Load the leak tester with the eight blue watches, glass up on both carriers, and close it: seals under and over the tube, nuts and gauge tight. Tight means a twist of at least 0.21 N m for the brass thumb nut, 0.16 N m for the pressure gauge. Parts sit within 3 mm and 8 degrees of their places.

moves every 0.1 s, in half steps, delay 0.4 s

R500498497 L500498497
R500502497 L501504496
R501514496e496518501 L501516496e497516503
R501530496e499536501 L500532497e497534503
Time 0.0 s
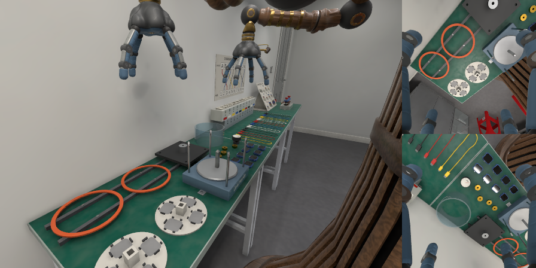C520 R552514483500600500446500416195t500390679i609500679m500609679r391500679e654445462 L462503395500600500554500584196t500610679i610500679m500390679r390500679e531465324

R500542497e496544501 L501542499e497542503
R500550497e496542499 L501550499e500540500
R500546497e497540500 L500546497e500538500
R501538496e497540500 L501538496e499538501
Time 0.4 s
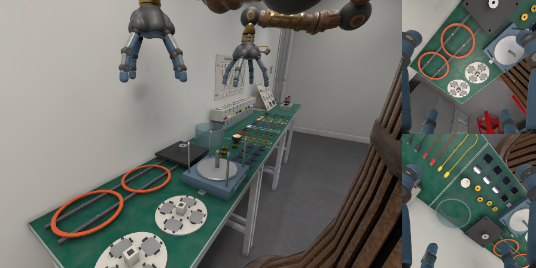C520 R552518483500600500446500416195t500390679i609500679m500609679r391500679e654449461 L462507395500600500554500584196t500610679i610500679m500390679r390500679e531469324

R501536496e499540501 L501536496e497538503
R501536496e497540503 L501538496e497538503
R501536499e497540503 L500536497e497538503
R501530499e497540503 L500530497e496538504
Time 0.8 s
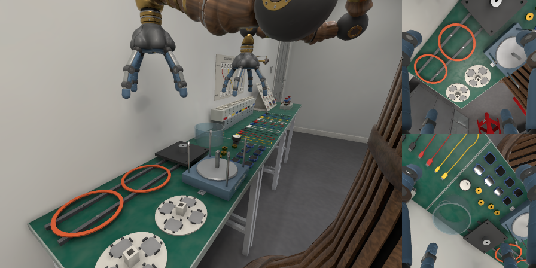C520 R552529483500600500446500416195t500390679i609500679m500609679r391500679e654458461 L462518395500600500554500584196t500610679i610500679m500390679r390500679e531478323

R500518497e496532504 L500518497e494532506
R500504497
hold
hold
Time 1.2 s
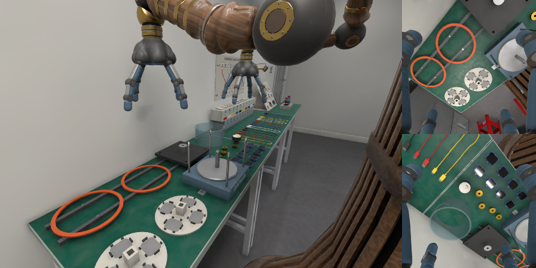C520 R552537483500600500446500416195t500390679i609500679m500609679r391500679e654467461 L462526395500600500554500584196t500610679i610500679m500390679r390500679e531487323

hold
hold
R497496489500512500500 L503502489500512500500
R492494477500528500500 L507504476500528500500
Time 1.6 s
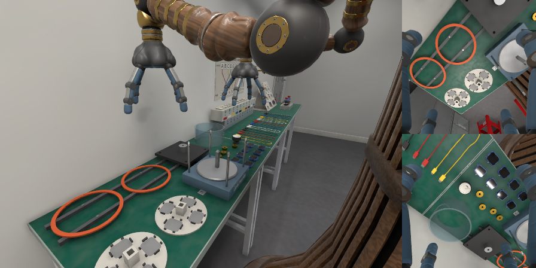C520 R552537483500600500445500416195t500390679i609500679m500609679r391500679e654469462 L462527395500600500554500584196t500610679i610500679m500390679r390500679e531489324

R485490459500550500500 L514508458500552500500
R481488446501570499500 L520510441500572500500
R481486446501570499500 L520512432500580500500
R482488453501560499500 L520514432500582500500
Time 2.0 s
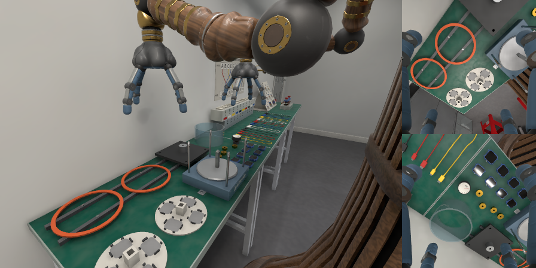C520 R551537481500600499437500422195t500390679i609500679m500609679r391500679e653471459 L462527393500600500563500578196t500610679i610500679m500390679r390500679e532489322

R486492466501546499500 L523514435500582500500
R492496477500530500500 L523514438500582500500
R496498487500518500500 L522514436499584499500
R499498493 L522514436497584500500
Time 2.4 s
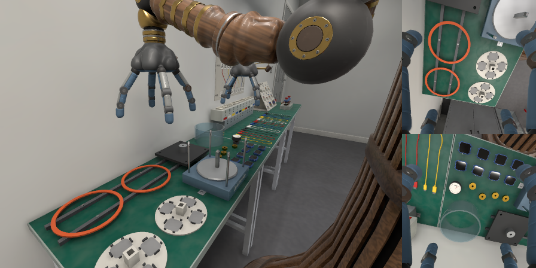C520 R547534471500600500407500463195t500390679i609500679m500609679r391500679e646481443 L467530379500600500596500528196t500610679i610500679m500390679r390500679e541491312

L523514435499582501500
L523512435500582500500
R501498496500500500500 L523512435499582499500
L522514436497578500500
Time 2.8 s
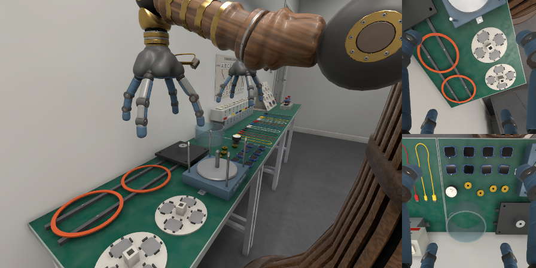C520 R545534468500600500402500479195t500390679i609500679m500609679r391500679e644483438 L471533367500600501596500471196t500610679i610500679m500390679r390500679e548492306

L519512442499572501500
L516510453500558500500
R501500499 L512506469500538500500
L506502483500522500500
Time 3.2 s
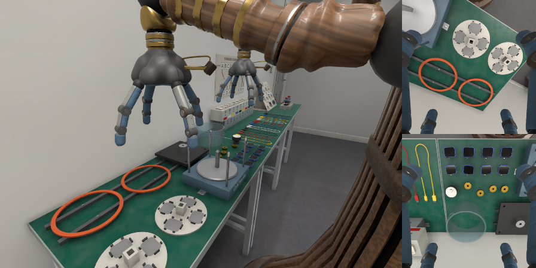C520 R545534467500600500402500479195t500390679i609500679m500609679r391500679e643483438 L477536351500600500553500415196t500610679i610500679m500390679r390500679e560491294

L503500492
hold
L501500499
hold
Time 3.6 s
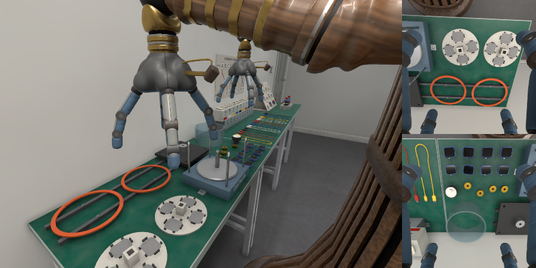C520 R545534467500600500402500479195t500390679i609500679m500609679r391500679e643483438 L479538344500600501523501403196t500610679i610500679m500390679r390500679e564490289

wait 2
R501498496 L501498496
hold
R503498497
hold
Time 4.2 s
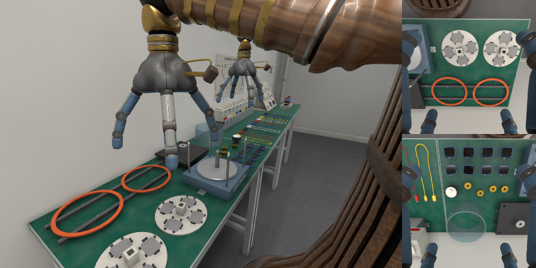C520 R545534467500600500402500479195t500390679i609500679m500609679r391500679e643483438 L479538344500600501521501402196t500610679i610500679m500390679r390500679e565490288

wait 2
Re493506487
Re486514469
Re480516460
Re480514460
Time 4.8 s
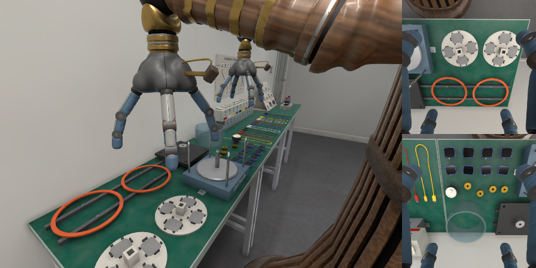C520 R546534467500600500402500479195t500390679i609500679m500609679r391500679e644483438 L479538343500600501521501402196t500610679i610500679m500390679r390500679e565490288

Re479514462
Re479512465
Re479510467
Re479510467
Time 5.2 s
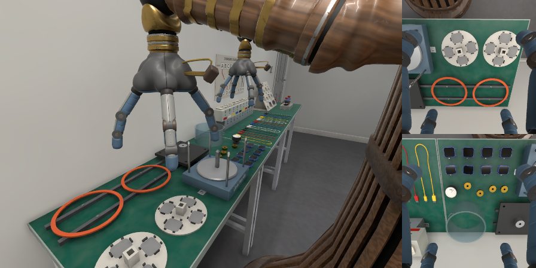C520 R546534467500600500402500479195t500390679i609500679m500609679r391500679e642486433 L479538343500600501521501402196t500610679i610500679m500390679r390500679e565490288

Re480510472
Re482508473
Re482506473
hold
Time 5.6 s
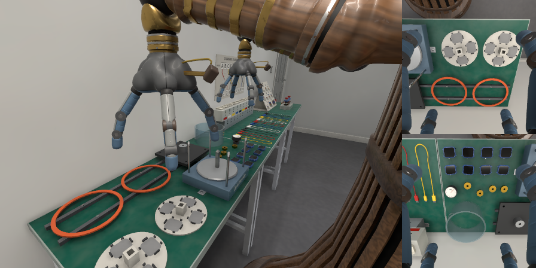C520 R546534467500600500402500479195t500390679i609500679m500609679r391500679e637489423 L479538343500600501521501402196t500610679i610500679m500390679r390500679e565490288

hold
hold
R506502486
R512506469
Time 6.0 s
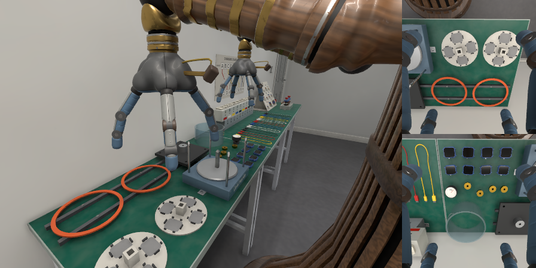C520 R545534467500600500402500479195t500390679i609500679m500609679r391500679e634490418 L479538343500600501521501402196t500610679i610500679m500390679r390500679e565490288

R516512451
R519516439
R516512451
R510506468
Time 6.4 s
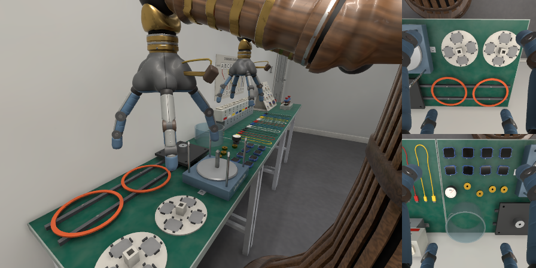C520 R546534465500600500402500479195t500390679i609500679m500609679r391500679e637489419 L479538343500600501521501402196t500610679i610500679m500390679r390500679e565490288

R504502484
R500500494
R500500497
hold
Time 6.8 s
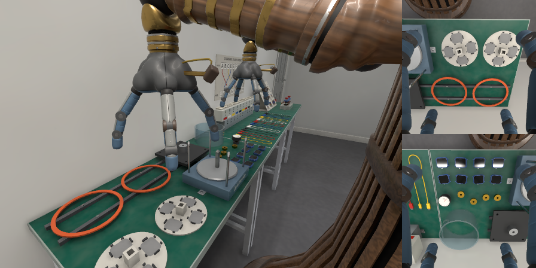C520 R549537454500600501402500479195t500390679i609500679m500609679r391500679e646487419 L479538343500600501521501402196t500610679i610500679m500390679r390500679e565490288

B499500500
B492502499
B483504498
L506498494 B480504498
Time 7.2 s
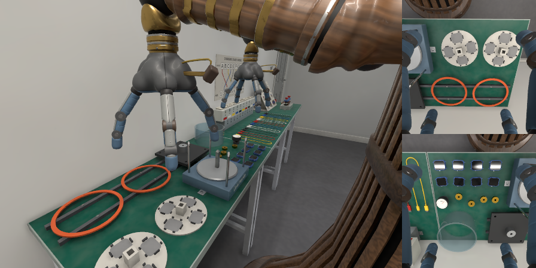C520 R549538453500600500402500479195t500390679i609500679m500609679r391500679e646487419 L479538343500600501521501402196t500610679i610500679m500390679r390500679e565490288

B486503499
hold
hold
hold
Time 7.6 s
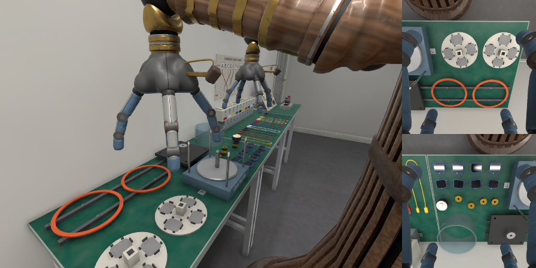C520 R553538450500600500402500479195t500390679i609500679m500609679r391500679e651487415 L482538341500600500521500402196t500610679i610500679m500390679r390500679e569490284

hold
hold
hold
hold
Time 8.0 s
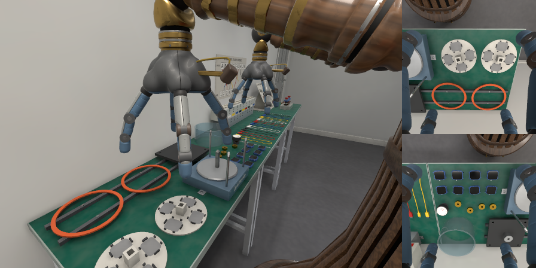C520 R556537447500600500402500479195t500390679i609500679m500609679r391500679e651487414 L485538338500600501521501402196t500610679i610500679m500390679r390500679e570490283

hold
hold
R497512500t500501500i499500500m500499500r501500500 L499502501t500499500i499500500m500501500r501500500
R496528499t500507500i494500500m500494500r506500500 L500504500t500493500i493500500m500507500r507500500
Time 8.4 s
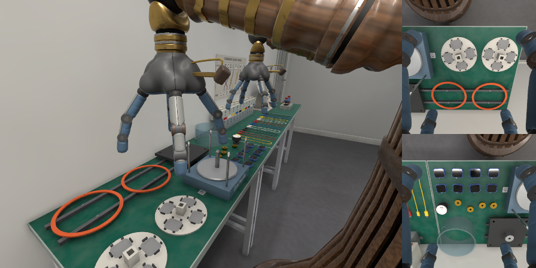C520 R555538448500600500402500479195t500390679i609500679m500609679r391500679e652487414 L484538339500600501521501402196t500610679i610500679m500390679r390500679e570490283

R493552496500498500500t500512500i488500500m500488500r512500500 L503508500500502500500t500488500i488500500m500512500r512500500
R489574494500496500500t500511500i489500500m500489500r511500500 L504510501t500489500i488500500m500511500r511500500
R486594494501494501500t500508500i489500500m500489500r511500500 L503514503500504500500t500492500i489500500m500511500r511500500
R483606494501494501500t500505500i489500500m500489500r511500500 L501520504500506500500t500495500i489500500m500511500r511500500
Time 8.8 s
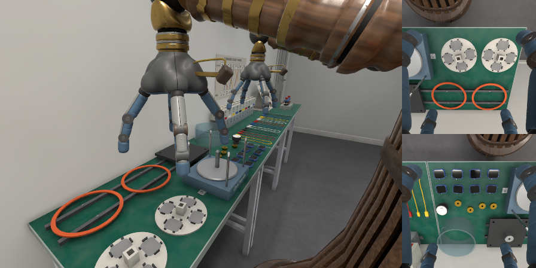C520 R555539448500600500402500479195t500391679i609500679m500609679r391500679e652487414 L484538339500600501521501402196t500610679i610500679m500390679r390500679e570490283

R482608496501494501500t500505500i489500500m500489500r511500500 L500524506500506500500t500495500i489500500m500511500r511500500
R482602496500494503500t500506500i489500500m500489500r511500500e477506503 L500528508500508500500t500494500i489500500m500511500r511500500
R486588494t500507500i489500500m500489500r511500500e477504503 L500532508501510501500t500493500i489500500m500511500r511500500
R490570496501498501500t500508500i489500500m500489500r511500500e479504498 L501534510501514501500t500492500i489500500m500511500r511500500
